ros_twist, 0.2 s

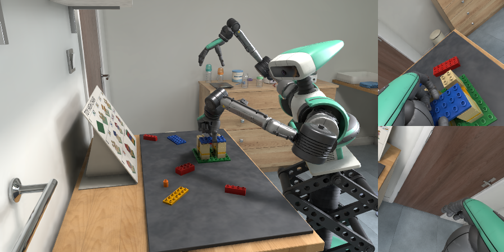R 540 -278 312, 0 -1 -100, 100 0 0, 96, tips 15 -12 123, 21 106 124, 4 106 125, -13 107 122, -28 104 102. L 484 245 87, 1 -3 -100, -32 95 -3, 20, tips 16 -23 106, 17 -71 108, 7 -45 63, -10 -43 56, -22 -42 51. Base. Camera 391 1316 513, 16 -93 -32, -99 -17 -1

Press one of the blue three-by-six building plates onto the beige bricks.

right_twist: {linear: {x: 0.000, y: 0.000, z: 0.000}, angular: {x: 0.00, y: 0.00, z: 0.00}}
right_gripper: {position: 0.096}
right_thumb: {thumb_x: 0.000, thumb_y: 0.000, thumb_z: 0.000}
right_index: {index_x: 0.000, index_y: 0.000, index_z: 0.000}
right_middle: {middle_x: 0.000, middle_y: 0.000, middle_z: 0.000}
right_ring: {ring_x: 0.000, ring_y: 0.000, ring_z: 0.000}
right_little: {little_x: 0.000, little_y: 0.000, little_z: 0.000}
left_twist: {linear: {x: 0.001, y: -0.002, z: -0.044}, angular: {x: -0.25, y: -0.10, z: 0.00}}
left_gripper: {position: 0.005}
left_thumb: {thumb_x: 0.000, thumb_y: 0.000, thumb_z: 0.000}
left_index: {index_x: 0.000, index_y: 0.008, index_z: -0.003}
left_middle: {middle_x: 0.000, middle_y: 0.000, middle_z: 0.000}
left_ring: {ring_x: 0.000, ring_y: 0.000, ring_z: 0.000}
left_little: {little_x: 0.000, little_y: 0.000, little_z: 0.000}
cmd_vel: {linear: {x: 0.000, y: 0.000}, angular: {z: 0.00}}
